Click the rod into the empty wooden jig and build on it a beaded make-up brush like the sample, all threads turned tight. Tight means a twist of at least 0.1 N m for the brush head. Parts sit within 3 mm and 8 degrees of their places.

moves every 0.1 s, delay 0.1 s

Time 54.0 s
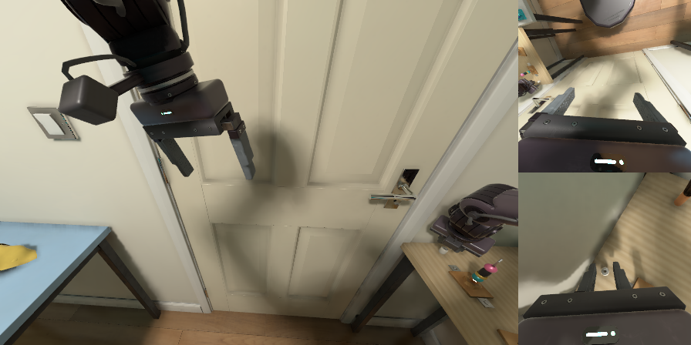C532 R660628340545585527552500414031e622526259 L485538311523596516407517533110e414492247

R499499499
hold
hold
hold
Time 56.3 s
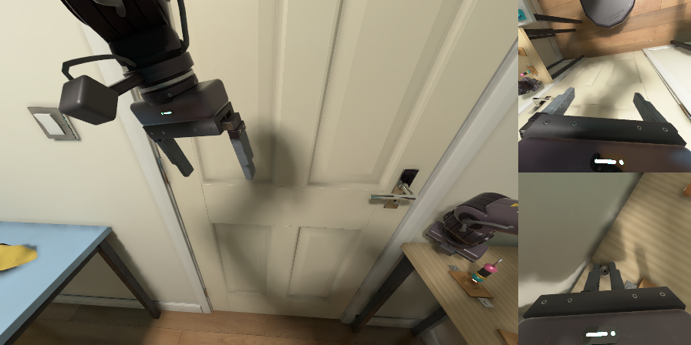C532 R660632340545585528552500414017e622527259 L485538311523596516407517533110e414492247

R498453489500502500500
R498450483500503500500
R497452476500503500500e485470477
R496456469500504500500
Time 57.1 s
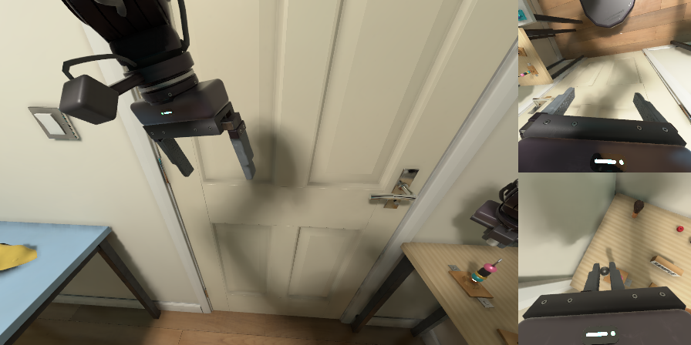C532 R657598319548585522542500409017e613508235 L485538312523596516407517533110e415492247

R498509488500502500500
R499507496
R499501499
hold
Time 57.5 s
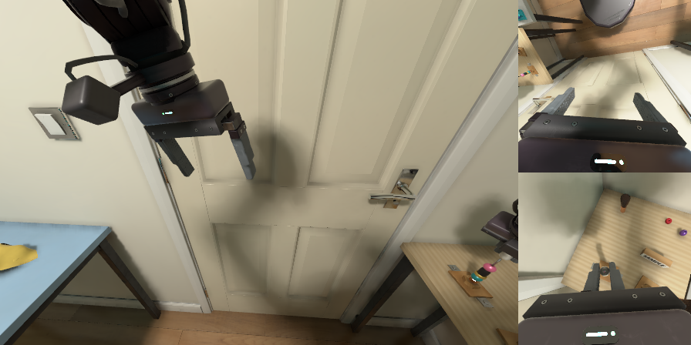C532 R657601315549585521539500408017e613509233 L485538312523596516407517533110e415492247

hold
R500503499
R500509500
R500514500
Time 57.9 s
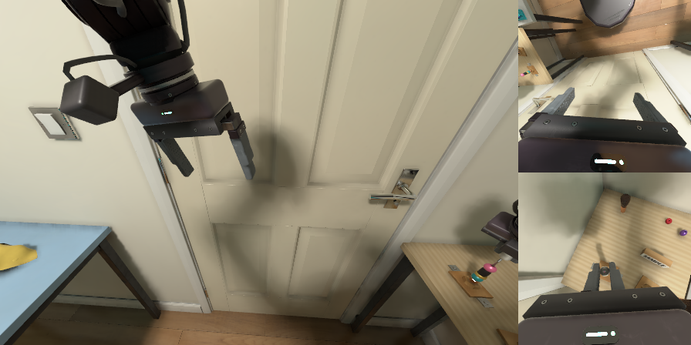C532 R657602315549585521540500408017e614510234 L485538312523596516407517533110e415492247

R500515499
R499515499
R499512498
R499507498
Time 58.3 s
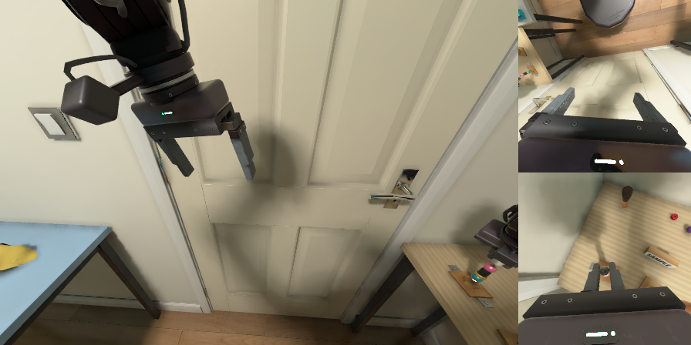C532 R657609315549585521540500408017e616512236 L485538312523596516407517533110e415492247

hold
hold
R499499499500500500529
hold
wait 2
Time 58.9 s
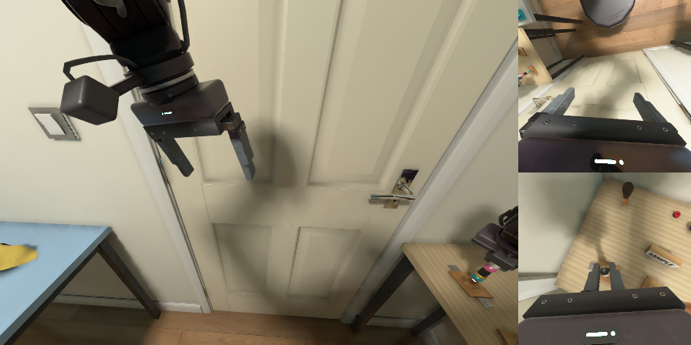C532 R657610315549585521540500408017e617513236 L485538312523596516407517533110e415492247

hold
hold
hold
hold
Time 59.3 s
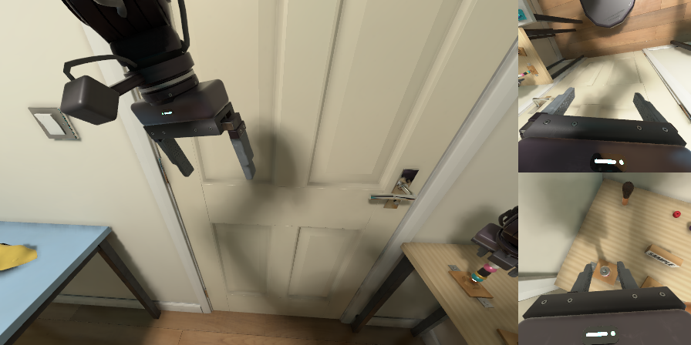C532 R657610315549585521540500408046e617513236 L485538312523596516407517533110e415492247

R500497499
R503490499
R509483498500498500500
R523484497500495500500
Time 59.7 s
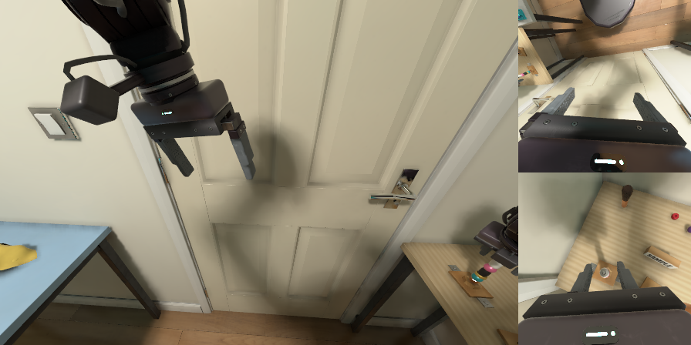C532 R658608315548585521540500408046e616512235 L485538312523596516407517533110e415492247

R537490496500492500500
R545499495500491501500
R546507495500491500500
R545511495500491500500
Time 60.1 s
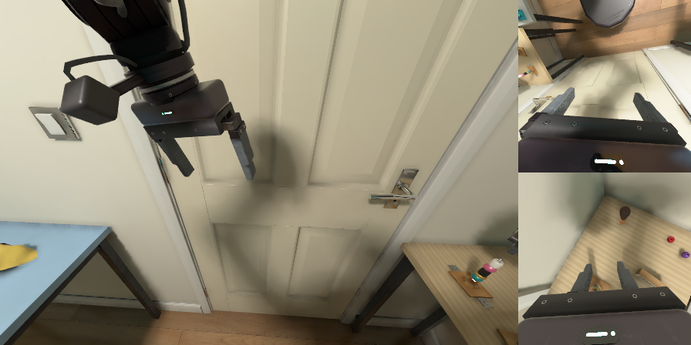C532 R678606313545585527552500415046e617514233 L485538312523596516407517533110e415492247

R545513495500491500500
R544514495500491499500
R543515495501491499500
R538515495501492499500
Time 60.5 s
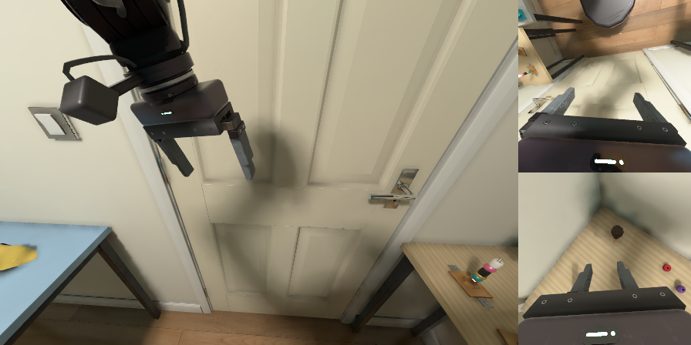C532 R695612312541585532562500422046e621519236 L485538312523596516407517533110e414492247

R531513496501493499500
R522509497501495499500
R513505498
R505501499500499500500
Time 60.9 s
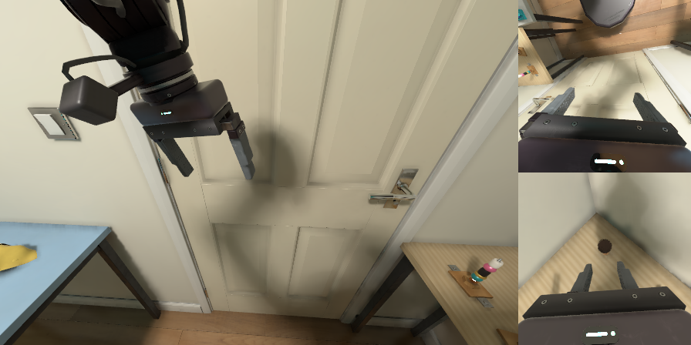C532 R708618310538585537569500428046e625528240 L485538312523596516407517533110e414492247

hold
hold
hold
hold
R502507502
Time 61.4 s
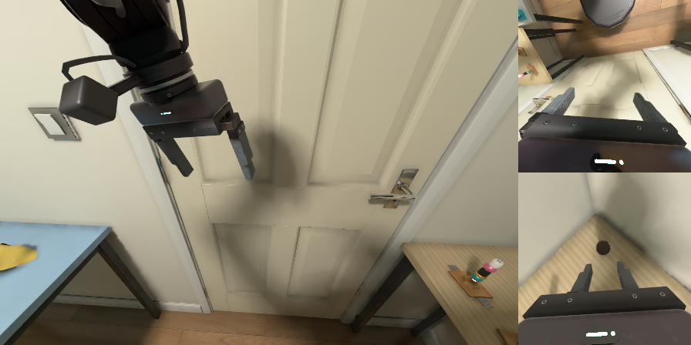C532 R709618310538585537570500428046e626529241 L485538312523596516407517533110e414492247

R505514506
R507519508
R508519508
R507518507
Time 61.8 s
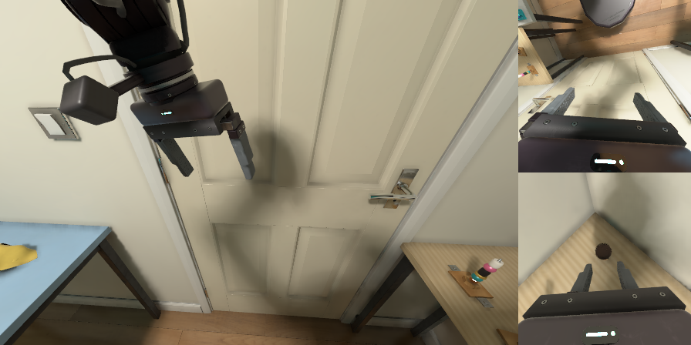C532 R712626314538585537570500428046e628536246 L485538312523596516407517533110e414492247

R506514506
R505512505
R505511504
R504510504
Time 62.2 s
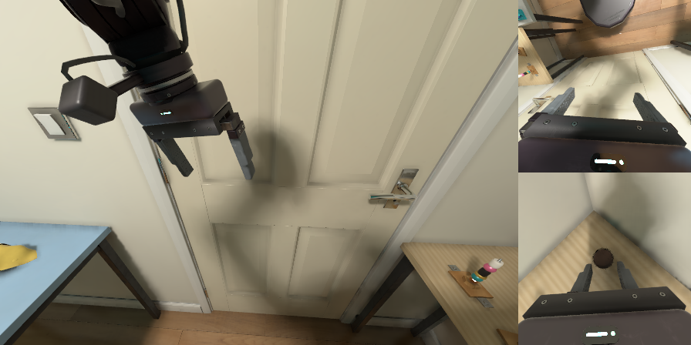C532 R715632317538585537570500428046e630544250 L485538312523596516407517533110e414492247

R503508503
hold
R499500498
hold
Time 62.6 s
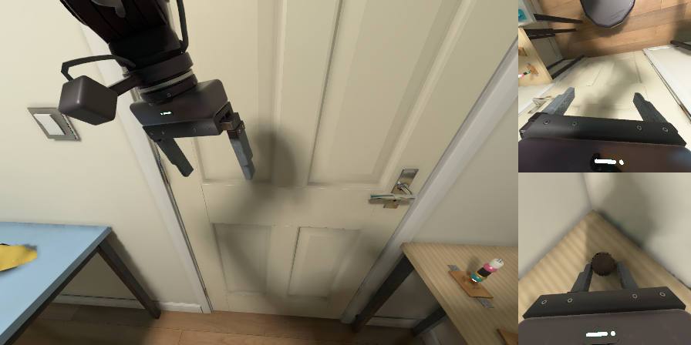C532 R716635318538585537570500428046e630548251 L485538312523596516407517533110e414492247

hold
hold
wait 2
R498499498
hold
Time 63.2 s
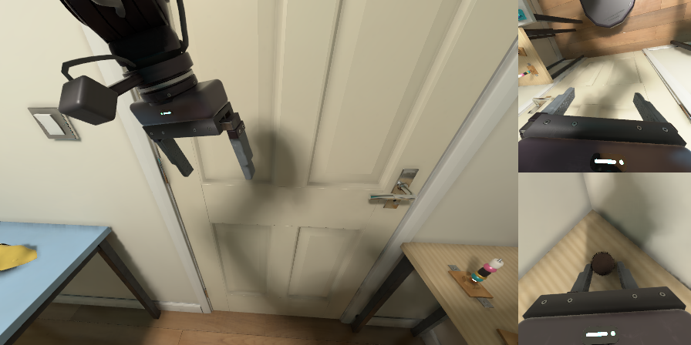C532 R716635318538585537570500428046e630548251 L485538312523596516407517533110e414492247

hold
R498498499500500500466
hold
hold
hold
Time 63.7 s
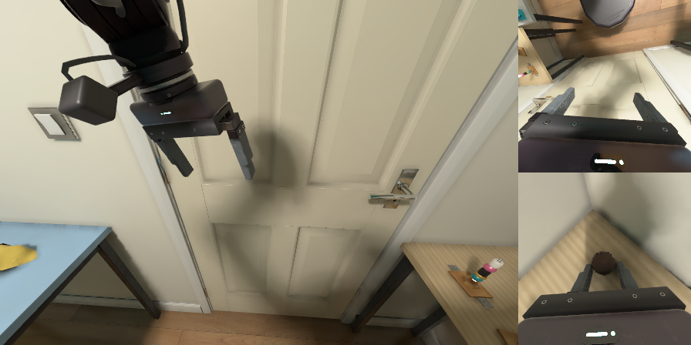C532 R716635318538585537570500428043e630547251 L485538312523596516407517533110e414492247

hold
hold
R498497498
R494489498
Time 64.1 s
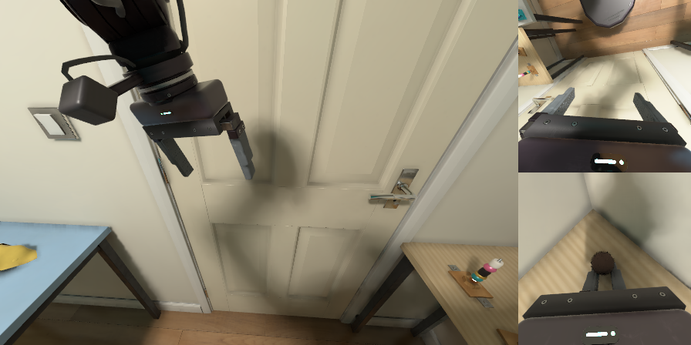C532 R716635318538585537570500428020e630547251 L485538312523596516407517533110e414492247

R489479498500501499500
R478470497500502499500
R466466497500502500500
R459466496500502501500
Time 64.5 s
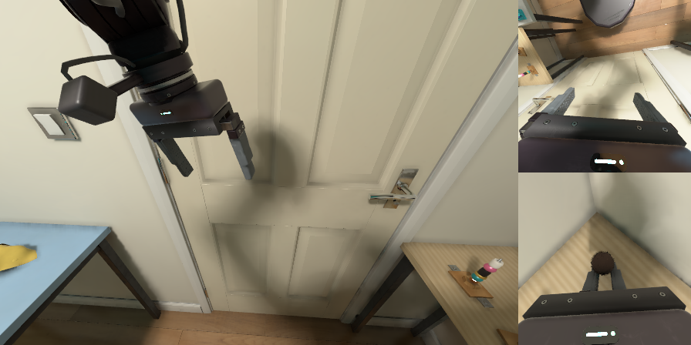C532 R711627317539585536568499427020e628538247 L485538312523596516407517533110e414492247

R457469495500503501500
R457471496500503500500
R455473496500503500500
R454474496500503501500
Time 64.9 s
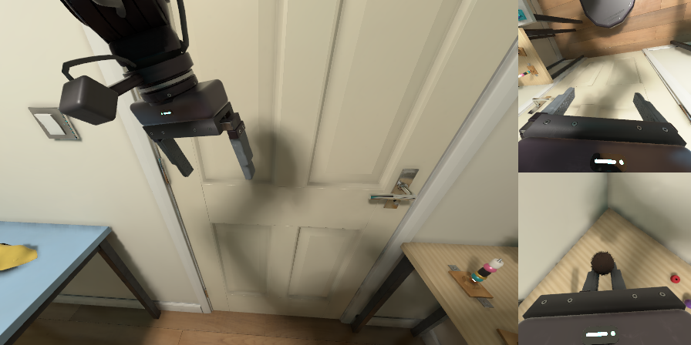C532 R693614316541585535565500424020e622521238 L485538312523596516407517533110e415492247

R453475496500503501500
R452477497500503500500
R452480497500503500500
R455485497500503500500e495498485
